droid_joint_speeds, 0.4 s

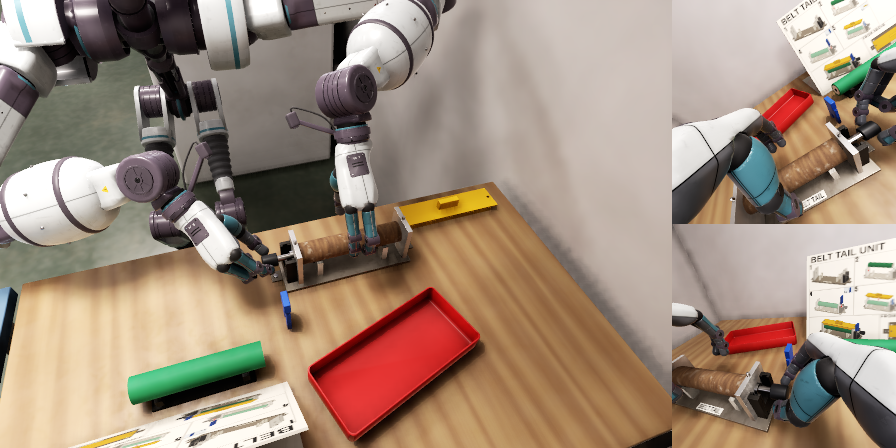R joints 102 28 -71 117 41 -65 97, 689 182 68, -4 64 -76, 100 6 0, 14, tips 21 33 153, 23 81 155, 9 54 93. L joints -8 107 45 125 68 -60 60, 678 355 105, 1 0 -100, -100 -5 -1, 88, tips 21 -3 154, 30 -112 155, 6 -112 155. Torso joints 290. Base. Camera 1180 175 717, -63 19 -75, 25 97 3

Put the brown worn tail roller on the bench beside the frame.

[-0.01, -0.01, -0.01, -0.01, -0.02, 0.00, 0.00, 1.00, 0.003, 0.022, -0.008, 0.006, -0.033, -0.010, 0.000, -0.002, -0.007, 0.00, 0.00, 0.00, 0.00, 0.00, 0.00, 0.00, 0.26, 0.000, 0.000, 0.000, 0.000, 0.000, 0.000, 0.000, 0.000, 0.000, 0.000, 0.000, 0.000, 0.000]
